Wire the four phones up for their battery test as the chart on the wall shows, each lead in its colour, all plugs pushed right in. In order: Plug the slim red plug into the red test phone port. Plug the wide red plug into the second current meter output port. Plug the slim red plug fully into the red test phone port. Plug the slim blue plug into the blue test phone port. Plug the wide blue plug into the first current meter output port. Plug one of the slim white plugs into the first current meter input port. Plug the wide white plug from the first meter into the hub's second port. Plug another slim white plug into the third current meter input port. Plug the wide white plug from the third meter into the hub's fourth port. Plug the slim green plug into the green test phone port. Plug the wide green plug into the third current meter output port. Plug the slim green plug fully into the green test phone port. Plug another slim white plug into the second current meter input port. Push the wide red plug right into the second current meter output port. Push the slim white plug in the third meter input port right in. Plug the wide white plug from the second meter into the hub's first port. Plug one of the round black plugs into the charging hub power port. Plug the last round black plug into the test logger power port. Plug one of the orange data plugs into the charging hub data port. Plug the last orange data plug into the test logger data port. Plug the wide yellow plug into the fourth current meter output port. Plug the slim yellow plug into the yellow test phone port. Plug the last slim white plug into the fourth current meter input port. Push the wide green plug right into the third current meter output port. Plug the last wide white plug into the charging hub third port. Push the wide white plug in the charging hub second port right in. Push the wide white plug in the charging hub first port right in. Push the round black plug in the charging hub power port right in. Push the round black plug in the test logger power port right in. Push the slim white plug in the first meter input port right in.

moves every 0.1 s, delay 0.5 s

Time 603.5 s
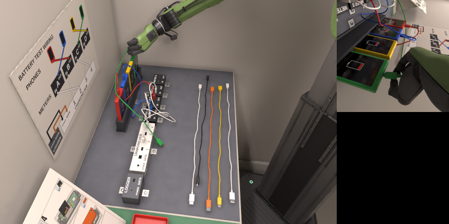C547 R457665495414547518479500402000t516543607i519553609m506546563r490543555e553594489

R499501501
R498501502500501500500
R497501502500502501500
R497500502
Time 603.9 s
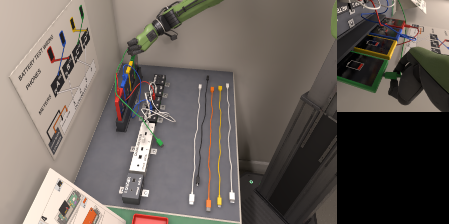C547 R457665495414547518479500402000t516543607i519553609m506546563r490543555e553594489

R498498501500500500500
R499496501500499499500
R500494501500498499500
R500493500500497499500
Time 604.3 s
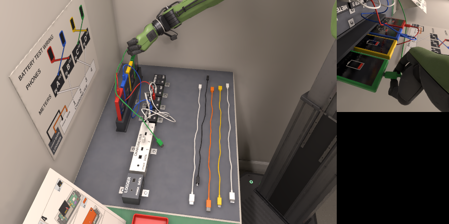C547 R456665495414547519479500402000t516543607i519553609m506546562r490543555e553595488

R501492499500497499500
R501494499500498498500
R501496499500499498500
hold
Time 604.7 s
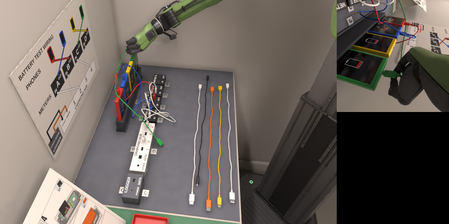C547 R456664496414547519478500402000t516543607i519553609m506546563r490543555e552594489

hold
hold
hold
hold
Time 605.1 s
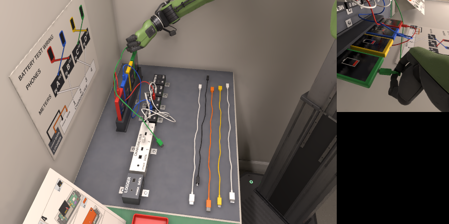C547 R456661496414549516482500402000t516543607i519553609m506546563r490543555e552591491

R500500500
hold
hold
hold
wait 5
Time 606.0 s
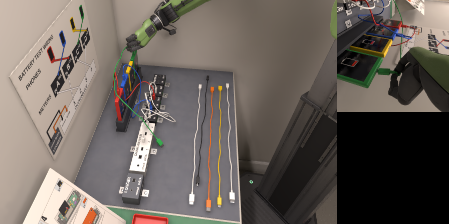C547 R456661496415550516482500402000t516543607i519553609m506546563r490543555e552590491

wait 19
R500500499t502508494i501492494m500499501r500500501
R500500498t502499498i500501497m500499505r500499505
R500500497t501489501i498510499m500497507r500499507
R501500497t501486501i498512500m500499509r500498509
R503500497500498499500i498512501
R506500498500497498500i499509500m500501505
R508499498500497496500t500498499
R510500498500498494500m500500501
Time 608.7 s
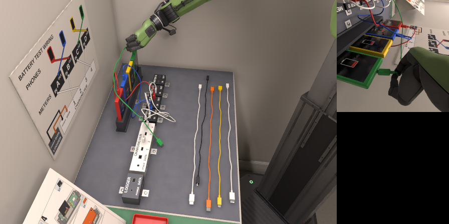C547 R456661495415550516482500402000t517542606i519554607m506544565r490542558e552590491

R510501498501498494500
R510501499501498494500i500499500
R509503499i500497500
R507503499500499497500i500496500
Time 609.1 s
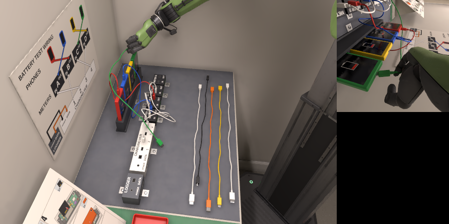C547 R458661494415551513485501401012t517529607i517568608m506544574r490541566e553589492

R504502499
hold
hold
hold
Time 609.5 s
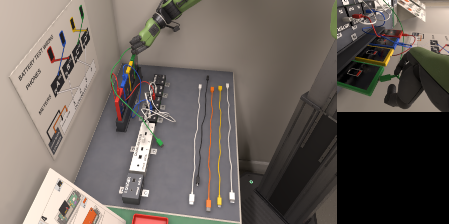C547 R462662494420559512488503401013t517529606i517569608m506544574r490541566e554585495

R501504497500500502500
R501507496499500504500
R500508497499500506500
R497507499500501506500
R495504499500501507500
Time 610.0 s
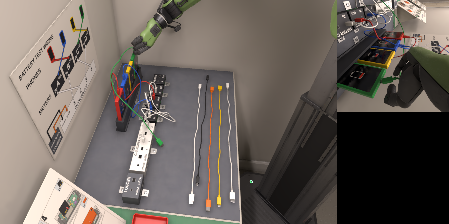C547 R463663493421560511488503401011t517528606i517566608m506543574r490541566e554584496

R493502500499501507500
R493501501499502504500
R492500501500503502500
R493500501501503501500
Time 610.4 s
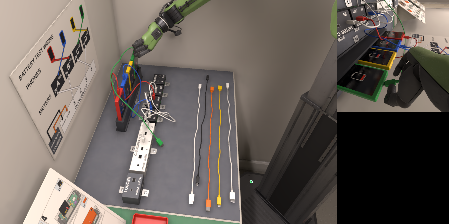C547 R463666492417555511488501401011t517528606i517566608m506543574r490541566e555588494

R495500501501503501500
R497500501
R499500500
hold
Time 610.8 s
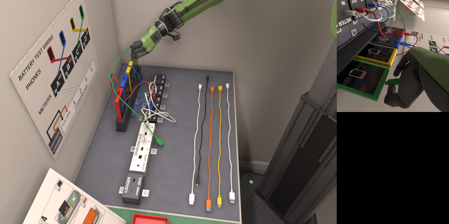C547 R460666492413548513485500401011t517528606i517566608m506543574r490541566e555594490

hold
hold
hold
hold
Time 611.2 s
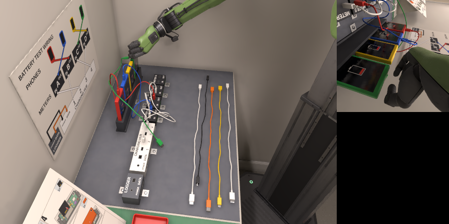C547 R458666493413547516482500402011t517528606i517566608m506543574r490541566e554595489

hold
hold
R504497490498495500500t500498500i500502500
R509494478496490500500
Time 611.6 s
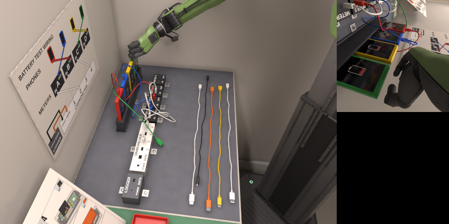C547 R458666493413547516482500402011t517528606i517566608m506543574r490541566e554595489

R519494467492486499500
R530496461489484497500
R539498462485484495500
R545499466483485493500
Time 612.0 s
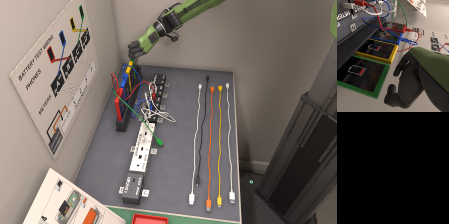C547 R458666493413547515482500402011t517528606i517566608m506543574r490541566e554595489

R548502470481488490500
R550503472480491488500
R549507473480494487500
R546512473482499485500
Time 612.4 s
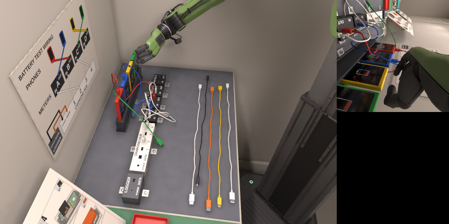C547 R468664478414550491503487401014t517527606i517568608m506543574r490541566e557593492

R532520470486505483500
R515525468492511483500
R500526472499513486500
R491522479504513489500
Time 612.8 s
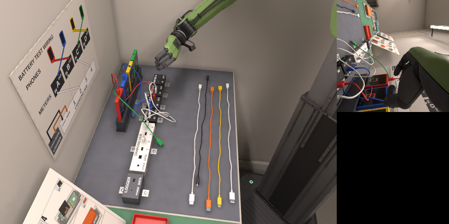C547 R488666464425555464514459410014t517527606i517568608m506543574r490541566e564594494

R490515486505510493500
R493509492504506496500
R496504497503503498500
hold
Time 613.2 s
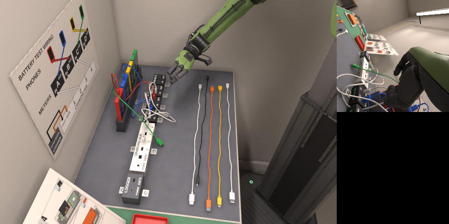C547 R500676451435565461493443418014t517527606i517568608m506543574r490541566e573600491

R500500500
hold
B500500501
B500500508
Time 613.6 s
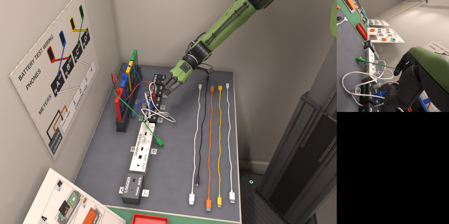C547 R496682446437573473477450417014t517527606i517568608m506543574r490541566e576604488

B500500523
B500500539
R499500498 B500500553
B500500563
R500499498 B500500570
B500500571
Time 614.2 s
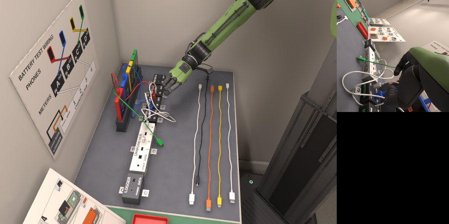C547 R496682445437573474477451416014t517527606i517568608m506543574r490541566e575604488

B499500569
B499500563
B500500553
B500500540
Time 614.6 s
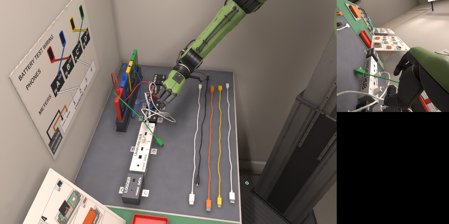C547 R490682426442573465490451414014t517527606i517568608m506543574r490541566e563604480

R500500501 B499500524
hold
R500500502
hold
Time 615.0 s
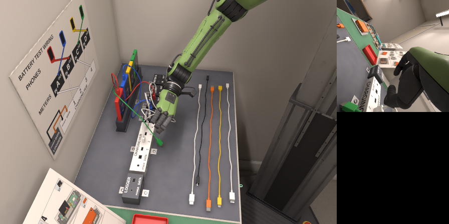C547 R488682398450573454508451413014t517527606i517568608m506543574r490541566e548603467

R500500500
hold
hold
R510509499502503499500
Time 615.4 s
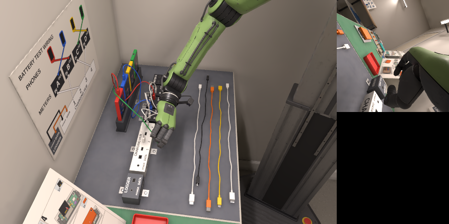C547 R488682387454574450515451414014t517527606i517568608m506543574r490541566e543603460

R520518500505505497500
R527525503510509494500
R526526507514511491500
R517520514517512489500
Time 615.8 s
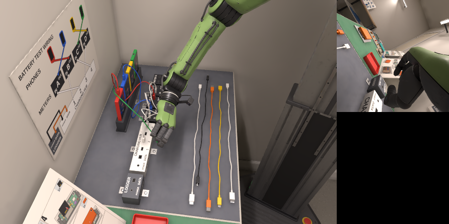C547 R488682388454573450515451414014t517527606i517568608m506543574r490541566e543603460

R504510521518513488500
R489502526518514488500
R479497528516517490500
R473498525513521491500
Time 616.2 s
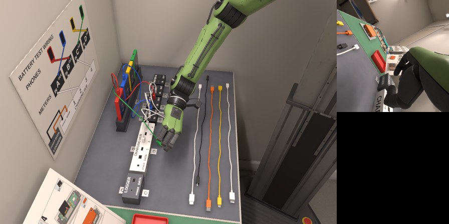C547 R495689389454579459506457410014t517527606i517568608m506543574r490541566e549606461

R474503519508524493500
R484509510503520495500
R495513502500514497500
R500510499
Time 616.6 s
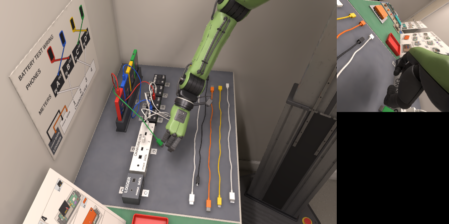C547 R498695398464593489482482403014t517527606i517568608m506543574r490541566e549601466

R500504499500502500500
hold
hold
R499505501496497501500
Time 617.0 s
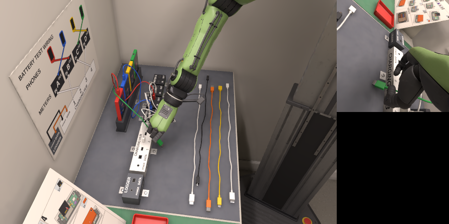C547 R489696407475596511452497412014t517527606i517568608m506543574r490541566e543599465

R499509502493495501500t500503499i500497499
R499511502495497502500t500502500i500498500
R498512501t500503499i500497499m500500499
R498511500500500502500t500499501i500500501m500500501
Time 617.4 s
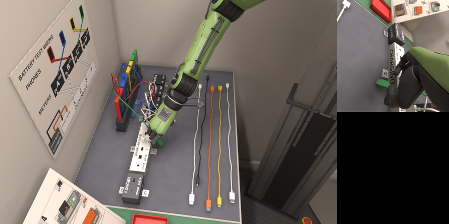C547 R489699407477597512447498416014t517527606i517568608m506543574r490541566e545602464

R499508500t500502499i500497499m500500499r500500499
R499504499t500499501i500500501m500500501r500499500
hold
Rr500500501
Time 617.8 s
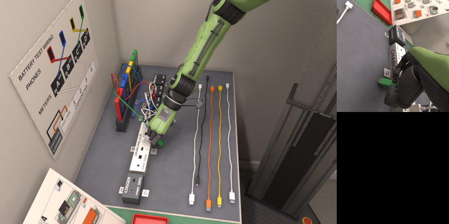C547 R489702408475597505450491414011t517528606i517566607m506543574r490541566e546604462

hold
Rt500504500i500495500
Rt500505500
Ri501494500
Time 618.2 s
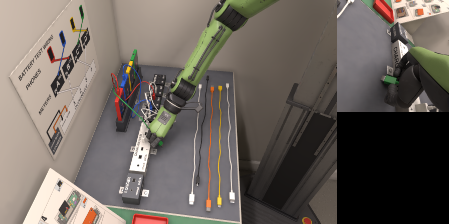C547 R488705408473596505451490414009t517530606i518564607m506543574r490540565e548607459

Ri501494500
Rt501500499i501496498
Rt501508495i502490494m500500497r500500497
Rt502515491i503485489
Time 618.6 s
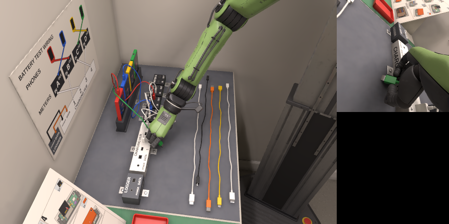C547 R488705408473596505451490414010t517529607i518565608m506543574r490540566e548607459

Rt502519490i504483489m500500497r500500497
Ri503482489m500500497r500500497
Rm500500497r500500497
R500500500m500500497r500500497
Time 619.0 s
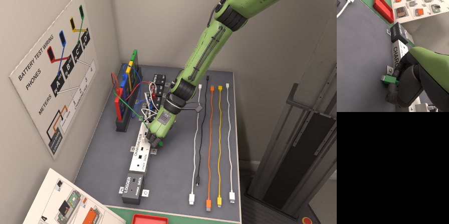C547 R488705408473596505451490414005t517532607i518559609m506543574r490540566e548607459

Rm500500497r500500497
hold
R500499500m500500497r500501497
R500495500501501499500
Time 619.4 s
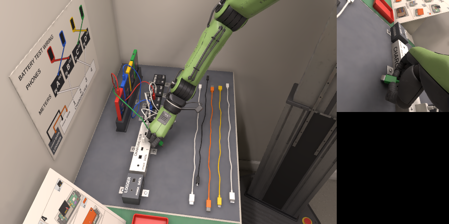C547 R488705408473596505451490414003t518533606i518559608m506543571r490540563e548607459

R500490499503503498500m500500497
R500483497504505497500m500501498r500501499
R501478496504506497500
R501475496504507497500
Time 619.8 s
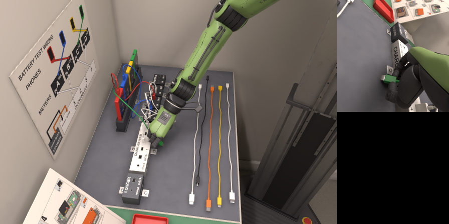C547 R488705408473596505451490414003t518534606i519559609m506544567r490540559e548607459

R500475495504508497500
R498475494504509498500
R497474492504510499500
R496473489503510500500
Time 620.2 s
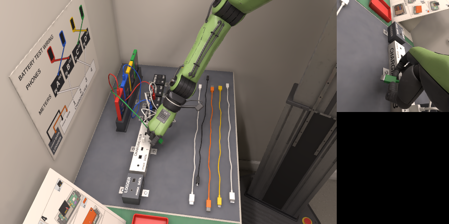C547 R488700407477597510446496416003t518534606i519559609m506544564r490542557e546604462

R495473487501511501500
R492472486500513502500
R490471484498514503500
R489470482497516504500
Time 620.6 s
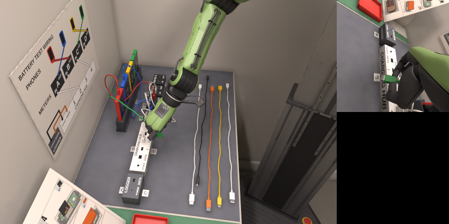C547 R487689405482597518436502424003t518534606i519559609m506544563r490542556e540596465

R488470482495517504500
R486471481494516504500
R485472481493516505500
R483473482491516504500
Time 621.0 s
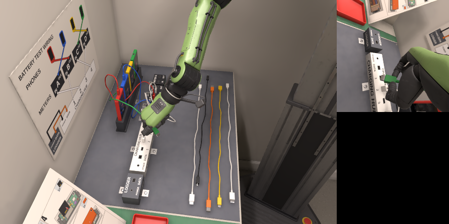C547 R485677400483596522423501436003t518534606i519559609m506544563r490542556e534592465

R482474482490516504500
R481475483490515504500
R480476483489514504500
R477475483488514505500
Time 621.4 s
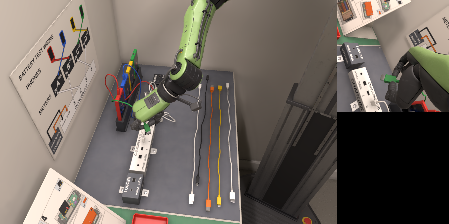C547 R479665392483597519410492457003t518534606i519559609m506544563r490542556e529591461

R475475483488514505500
R474475483488513505500
R474475484488512505500
R473474484489510505500
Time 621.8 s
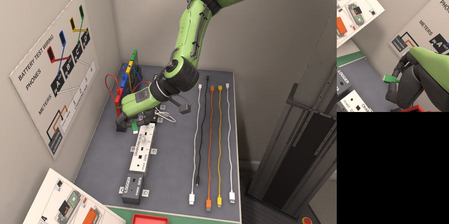C547 R472655384480598508404482481003t518534606i519559609m506544563r490542556e526594456

R473473485489509505500
R473472486490508505500
R474471486491506505500
R475470487493505505500
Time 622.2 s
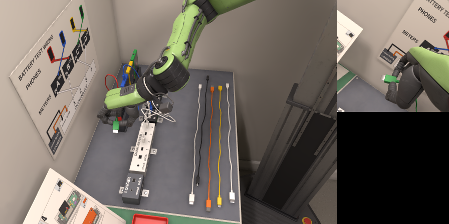C547 R461644376474596495403474504003t518534606i519559609m506544563r490542556e522596449

R476468489494505505500
R478466490495504505500
R480465491496503505500
R482463492496503505500
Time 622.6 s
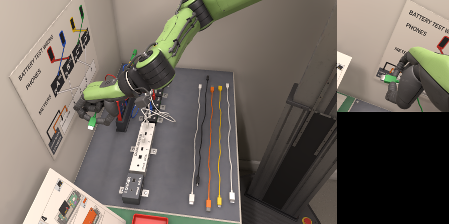C547 R449633369467593484407470521003t518534606i519559609m506544563r490542556e518597441

R484462493497502505500
R486461494498502505500
R489462496498502504500
R493470497499502503500
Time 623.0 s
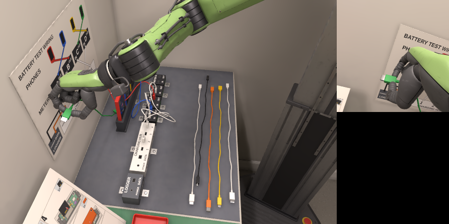C547 R439619364460589479411466530003t518534606i519559609m506544563r490542556e514596434

R496480499499501502500
R498490500
R500496500500500501500
hold
